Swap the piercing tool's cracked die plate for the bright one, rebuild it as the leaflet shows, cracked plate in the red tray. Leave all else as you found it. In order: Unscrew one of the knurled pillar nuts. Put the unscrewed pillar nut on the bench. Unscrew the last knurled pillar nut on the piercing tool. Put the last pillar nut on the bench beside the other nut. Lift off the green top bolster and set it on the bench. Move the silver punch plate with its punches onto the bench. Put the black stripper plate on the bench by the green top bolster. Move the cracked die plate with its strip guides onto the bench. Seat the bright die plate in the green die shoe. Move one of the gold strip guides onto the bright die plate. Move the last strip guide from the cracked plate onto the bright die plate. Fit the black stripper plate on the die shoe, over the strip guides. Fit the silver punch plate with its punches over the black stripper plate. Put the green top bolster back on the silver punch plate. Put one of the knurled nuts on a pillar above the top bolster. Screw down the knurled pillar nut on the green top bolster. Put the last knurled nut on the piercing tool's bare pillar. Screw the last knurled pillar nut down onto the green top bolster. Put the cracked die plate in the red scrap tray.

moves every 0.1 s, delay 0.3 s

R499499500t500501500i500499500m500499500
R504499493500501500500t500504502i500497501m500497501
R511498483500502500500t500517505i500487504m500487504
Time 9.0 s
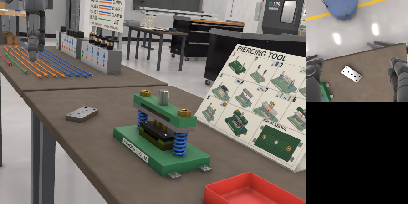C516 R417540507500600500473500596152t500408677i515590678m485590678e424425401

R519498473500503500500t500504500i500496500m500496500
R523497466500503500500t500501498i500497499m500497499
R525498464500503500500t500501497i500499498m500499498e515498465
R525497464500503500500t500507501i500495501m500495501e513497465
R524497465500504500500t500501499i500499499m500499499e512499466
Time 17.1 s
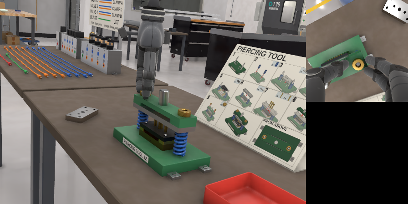C516 R502554476500600500494500600038t500469676i515529678m485529678e469436376

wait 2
R498498501
R498497501t500503500i500495500m500496500
Rt500511500m500494500
R499498500i500494500
Rt500504500i500494500m500495500
Rt500503500i500495500m500495500
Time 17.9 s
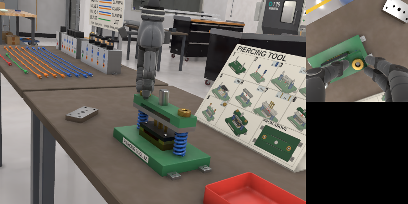C516 R502553476500600500494500600035t500470676i515527678m485528678e469436376

Ri500499499m500499499
Rt500506499i500497499m500497499
Rt500505498
R498498501500497500500
R499498501500480500500t500505498i500497499m500497499
R499499501500462500500t500506498i500496499m500496499e497493504
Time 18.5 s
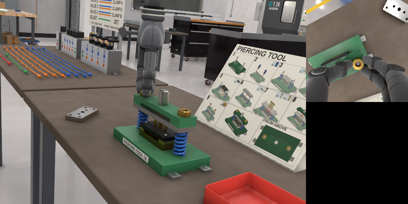C516 R502553476500600500494500600020t500479677i515521678m485521678e469436376

R499499502500452500500t500506498i500495498
R499498502500449499500t500507498m500495499e495489506
R499499502500449499500t500508497i500495498e494488506
R498499501500450500500t500509497m500495498
R498499502500449500500e494488507
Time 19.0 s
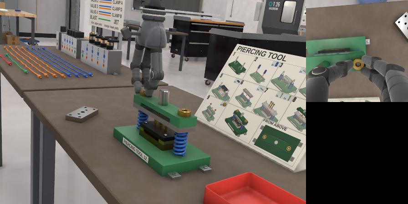C516 R502553476500600500451500587017t500480676i515520678m485520677e468433377

R498499502501448500500
R497499502501448500500i500496499e493487508
R497499501500447500500
R497499502500446499500
R497500502500447499500e492487510
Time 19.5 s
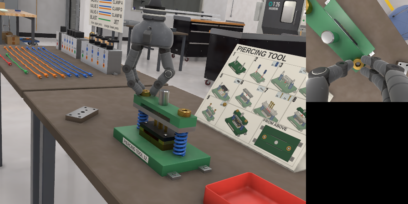C516 R503553476500600500401500513016t500480676i515519677m485519677e464425381

R497500501500447500500
R496500501500447500500e491487512
R497500501500447500500e491487511
R496500500500448500500
R496500500500447500500e491487512
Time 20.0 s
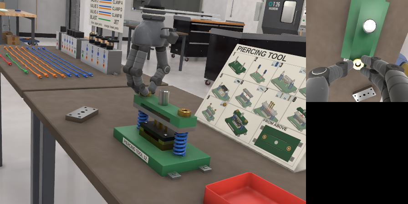C516 R502553477500600500432500427016t500480676i515519677m485518677e459417386

R496500500500448500500e490487513
R496500500500449500500e492491511
R497500499500450500500e497498505
R497500499501449500500e501502501
R498501499501449500500t500504499i500498500m500497500e503503500
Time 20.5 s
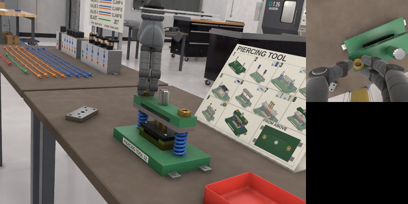C516 R502553477500600500520500402016t500481676i515519677m485519677e453409393

R498501499500450500500t500499500i500499500m500499500e504504500
R498500499500459500500t500498500i500501500m500501500e506507498
R499500500500483500500t500497500i500503500m500503500e512515491
R499499501500510500500t500496500i500504500m500504500e519525484
R499498501500534500500t500496500i500504500m500505500
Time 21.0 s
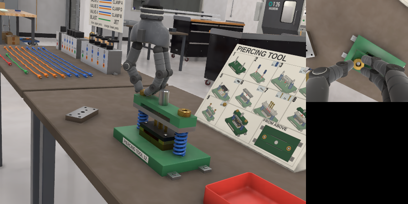C516 R501553477500600500590500456017t500481676i515520677m485520677e451407394

R500498501500549500500i500503500m500504500
R499497501499554500500t500497500m500502500
R499498501499554501500t500497500
R499498501500552500500i500501501m500501501
R500499500500552500500
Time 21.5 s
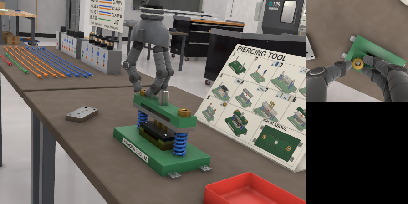C516 R502553477500600501577500436026t500475676i515524677m485524677e458415386

R500499500500551500500e510517494
R500499501500551500500i500501500
R499498501500551500500
R499499500499551501500e509517496
R500499499499552501500
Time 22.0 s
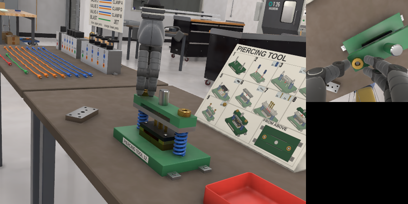C516 R502553477500600500493500400031t500473676i515526678m485526678e463424381

R499499500500551500500
R499499500500551500500e508515495
R499498499500551500500
R498498500499551500500
R498499500499551500500e506514498
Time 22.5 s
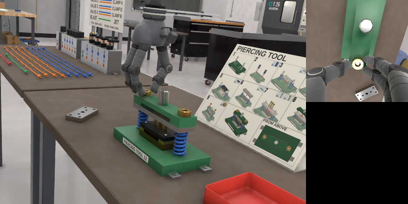C516 R502553477500600500416500446031t500473676i515527678m485526678e467432377

R499499500500551500500
R499498500500551500500
R498499499500551501500e505512497
R498499500500551501500
R498498500500551500500
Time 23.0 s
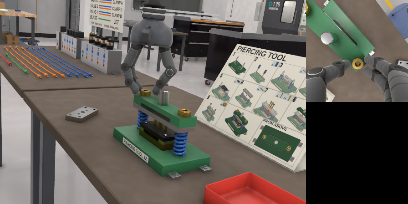C516 R502553477500600500406500534031t500473676i515527678m485526678e470438375

R497498500500551500500
R497499500500551500500e505513500
R498499500500551501500
R498499501500551501500e504511500
R498499500500551500500
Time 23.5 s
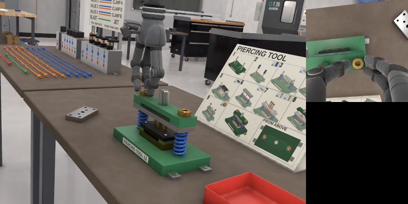C516 R502553476500600500470500596031t500473676i515527678m485526678e472445373

R498499501500549500500e499497502
R497500501500547500500i500499500m500499500e498494503
R497499502500546500500t500504501i500495500m500495500
R498500501500548501500e504511500
R499501500500541501500t500504500i500495500m500495500
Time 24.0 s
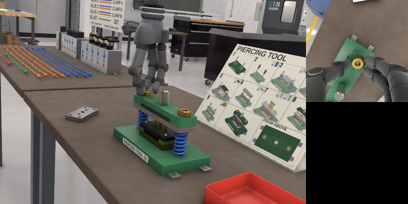C516 R502553476500600500557500582031t500473676i515527678m485526678e473448372

R499499500500523500500t500501500i500499500m500499500
Rt500504499i500497499m500497499
Rt500507497i500495498m500495498
Rt500506498m500496499
R498499501500490500500t500504499i500496499m500498500e497490503
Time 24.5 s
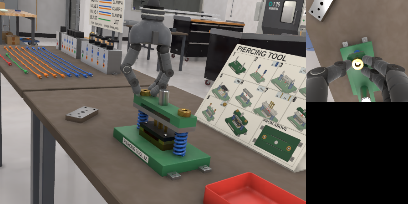C516 R501553476500600500597500526023t500476677i515522678m485521678e474450372

R499499501500472500500t500504499i500495499m500498500e493479505
R499498500500458499500t500505499
R499499500500453499500t500506498m500497499
R499499500500453500500t500507498i500495499m500495499
R499499500500453500500i500494498m500494498
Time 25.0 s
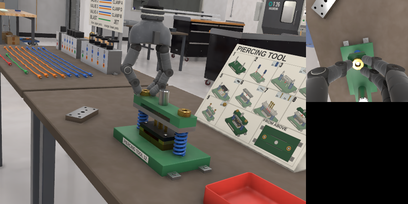C516 R501553476500600500591500541019t500478676i515520678m485519677e472445374

R499499500500452500500t500507497
R499499501500451499500t500508497i500493498m500493498e497492503
R499499501500451499500
R499499501500450500500e496490505
R499499501500449500500
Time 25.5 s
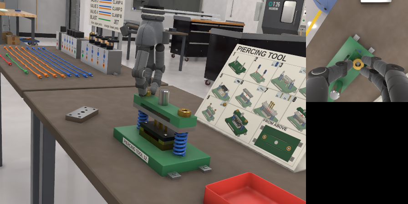C516 R502553476500600500529500596017t500480676i515520678m485518678e471441374

R499499501500448499500e495489505
R499500501500448499500
R499499501500449500500e495489507
R499500501500449500500
R498500501500448499500e494488507
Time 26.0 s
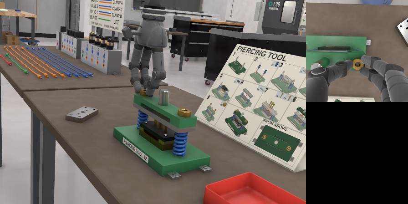C516 R502553476500600500443500582016t500479676i515519677m485518677e468435376

R498500501500448499500
R498500501500448500500e494488509
R498500501500448500500
R498500502500447500500e493487509
R498500501500448499500
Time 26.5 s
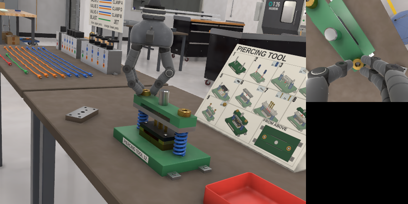C516 R502553476500600500401500513016t500479676i515519677m485518677e465427380

R497500501500448499500e492487510
R497500501500448500500
R497500501500449500500e491487511
R497501501501448500500
R497500501501447500500e490486512
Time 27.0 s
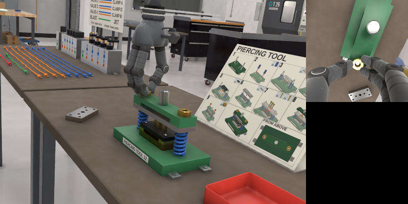C516 R502553477500600500439500421016t500479676i515518677m485517677e460419384

R497501500500446500500
R497501500500446499500
R497501501500448499500
R497501500500450500500t500505498i500496499m500496498e496495508
R497501500500450500500t500501500i500499500m500499500e500500503
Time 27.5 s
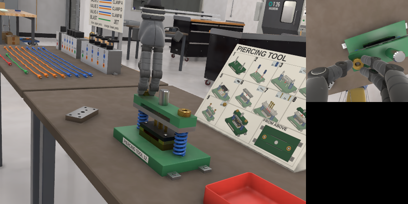C516 R502553477500600500528500404016t500479676i515519677m485518677e455411391

R498501500501453500500t500499500i500501500m500501500e503504499
R498500500t500497500i500502500m500502500e509511493
R498499501500500500500t500496500i500503500m500503500e517521486
R499498502500526500500t500495500i500505500m500506500e521528482
R499498501500544501500i500505500m500507500
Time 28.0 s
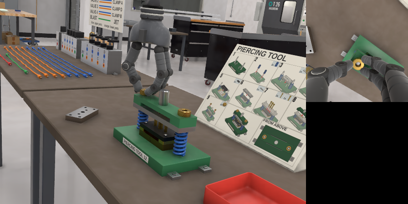C516 R501553477501600500593499462018t500479676i515520678m485519677e451407393

R499497501500552501500
R499497501499554500500m500503500
R499498502499553500500t500499500
R499499501500552500500e511517494
R500499501500552500500
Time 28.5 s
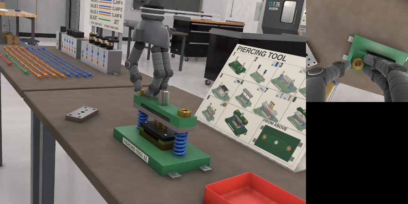C516 R501553477500600500567501426030t500473676i515526678m485526678e459417385

R500498500500551500500
R500499500499551500500
R500499500499551500500e508515496
R499499500500551500500
R498498500500551500500
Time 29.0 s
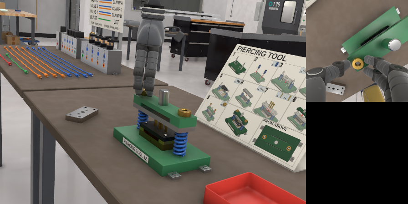C516 R502553477500600500479500402032t500472676i515526678m485527678e464425380

R499499499500551500500e508516496
R500499500500551500500
R499499500500551501500
R498499499499551501500e506514498
R498498500499551500500
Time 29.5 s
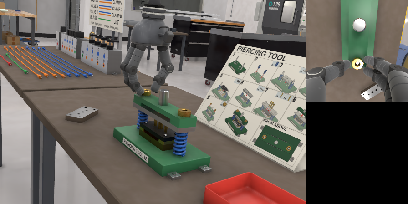C516 R502553477500600500410500457032t500472676i515527678m485527678e467433377

R498498500500551500500
R498498500500551500500e506514496
R498499499500551500500
R498499500500551500500e505512499
R498499500500551501500
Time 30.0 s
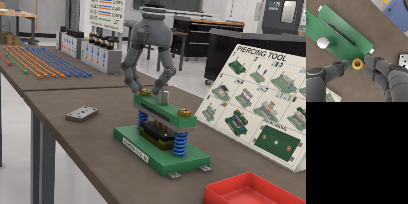C516 R502552476500600500412500547032t500472676i515527678m485527678e470440375

R498499501500551501500e505512499
R498499500500551500500
R498498501500551500500
R497499500500551500500e504512499
R498499501500549500500e501502502
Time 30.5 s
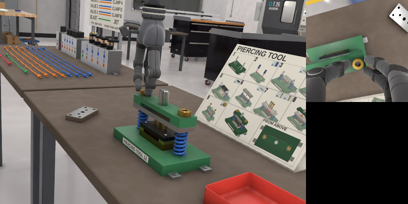C516 R502553476500600500484500599032t500472676i515527678m485527678e472445373

R498499501500547500500e498494503
R497499501500546501500t500503500i500496500m500496500
R497500501500548501500e503508500
R499501501500547500500t500503501i500496501
R499500501500530500500t500503500i500496500m500496500
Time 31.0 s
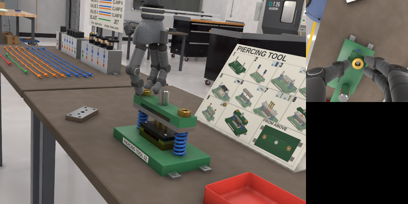C516 R502553476500600500567500574032t500472676i515527678m485527678e473447373

R498499500500512500500t500504501i500496500m500496501
Rt500504500
R498498501t500501500m500501500
Rt500504498i500495498m500498499
Rt500508497i500492497m500496498
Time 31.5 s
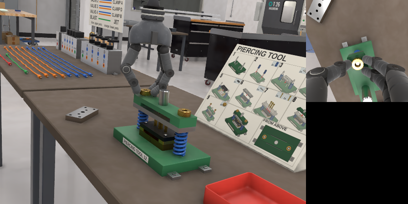C516 R501554476500600500598500522023t500476676i515522678m485522678e474450372

R499499501500489500500t500509497i500492497m500495498e497491502
R499498500500470500500t500510497i500491497m500494498
R499498500500456499500e495487502
R499499499500451499500
R499498500500450500500e496490502
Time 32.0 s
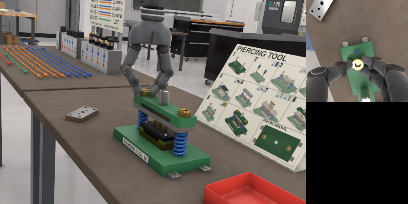C516 R501554476500600500595500532019t500478676i515520678m485519677e474448373

R500498500500450500500
R500499500500450499500e496490503
R499498500500450499500
R499498501500450500500e496489505
R499499501500450500500
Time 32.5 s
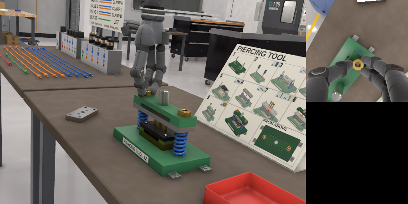C516 R502553476500600500544500590018t500479676i515519678m485519677e471442374

R499499501500450499500
R499499501500450499500e495489505
R499499501500449500500
R499498502500449500500e494487507
R499499502500448499500
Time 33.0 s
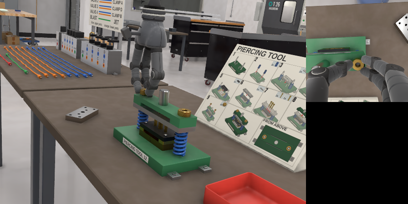C516 R502553476500600500449500586018t500479676i515519678m485519677e469436376

R498499501500448499500
R498499502500448500500e494488507
R498499502500448500500
R498499501500448499500e493487508
R497499501501448499500
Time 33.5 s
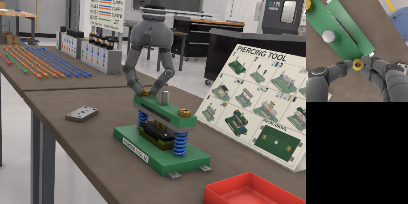C516 R502553476500600500400500510018t500479676i515519677m485519677e466429379

R497499501500448500500e492487509
R497499501500448500500
R497499501500448500500e491486512
R497499501500448500500
R497500501500448500500
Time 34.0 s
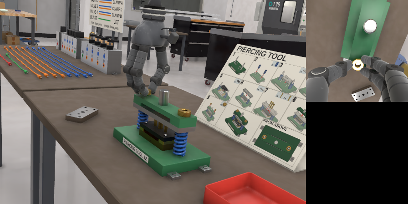C516 R502553477500600500434500425018t500479676i515519677m485519677e461421383

R497500501501448500500e491487511
R497500500501448500500
R497500500500448499500
R497500500500449499500
R497500500500451500500t500505498i500496499m500497499e496495506
